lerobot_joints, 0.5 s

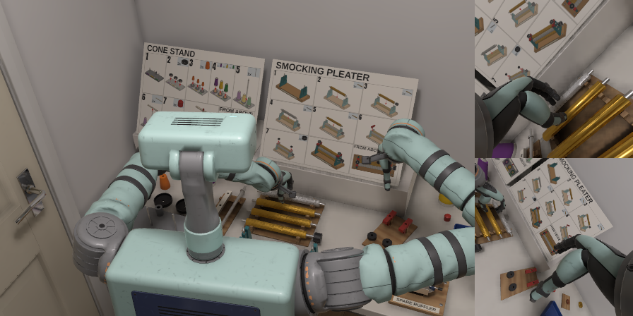R joints 54 87 -34 117 99 -81 60, 492 -311 1066, 0 0 -100, 98 18 0, 81, tips 13 -10 103, 18 89 104, 3 90 105. L joints 93 23 -97 78 64 -64 105, 579 -44 880, 7 -2 -100, -98 18 -8, 25, tips 13 -21 104, 20 -59 105, 6 -58 105. Torso joints 256. Base. Camera -598 -271 1998, 75 23 -63, 22 -97 -9
{"right_j1.pos": 54.1, "right_j2.pos": 87.0, "right_j3.pos": -33.7, "right_j4.pos": 117.2, "right_j5.pos": 99.0, "right_j6.pos": -80.5, "right_j7.pos": 60.2, "right_grip.pos": 100, "right_thumb_x.pos": 12.7, "right_thumb_y.pos": -10.4, "right_thumb_z.pos": 103.3, "right_index_x.pos": 17.8, "right_index_y.pos": 89.0, "right_index_z.pos": 104.3, "right_middle_x.pos": 3.4, "right_middle_y.pos": 89.7, "right_middle_z.pos": 105.3, "left_j1.pos": 92.8, "left_j2.pos": 22.8, "left_j3.pos": -97.0, "left_j4.pos": 78.2, "left_j5.pos": 63.8, "left_j6.pos": -63.9, "left_j7.pos": 105.0, "left_grip.pos": 31, "left_thumb_x.pos": 12.5, "left_thumb_y.pos": -21.0, "left_thumb_z.pos": 104.2, "left_index_x.pos": 20.0, "left_index_y.pos": -58.5, "left_index_z.pos": 105.1, "left_middle_x.pos": 5.7, "left_middle_y.pos": -58.2, "left_middle_z.pos": 105.4, "t1.pos": 255.7, "forward.pos": 0.0, "left.pos": 0.0, "turn_left.pos": 0.0}

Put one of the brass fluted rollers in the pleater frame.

{"right_j1.pos": 54.1, "right_j2.pos": 87.0, "right_j3.pos": -33.7, "right_j4.pos": 117.2, "right_j5.pos": 99.0, "right_j6.pos": -80.5, "right_j7.pos": 60.2, "right_grip.pos": 100, "right_thumb_x.pos": 12.6, "right_thumb_y.pos": -10.3, "right_thumb_z.pos": 103.3, "right_index_x.pos": 17.8, "right_index_y.pos": 89.0, "right_index_z.pos": 104.3, "right_middle_x.pos": 3.4, "right_middle_y.pos": 89.6, "right_middle_z.pos": 105.3, "left_j1.pos": 92.2, "left_j2.pos": 22.4, "left_j3.pos": -97.1, "left_j4.pos": 77.6, "left_j5.pos": 62.4, "left_j6.pos": -63.4, "left_j7.pos": 105.4, "left_grip.pos": 31, "left_thumb_x.pos": 12.5, "left_thumb_y.pos": -20.6, "left_thumb_z.pos": 104.2, "left_index_x.pos": 20.0, "left_index_y.pos": -58.6, "left_index_z.pos": 105.1, "left_middle_x.pos": 5.5, "left_middle_y.pos": -58.1, "left_middle_z.pos": 104.8, "t1.pos": 255.7, "forward.pos": 0.0, "left.pos": 0.1, "turn_left.pos": 0.0}
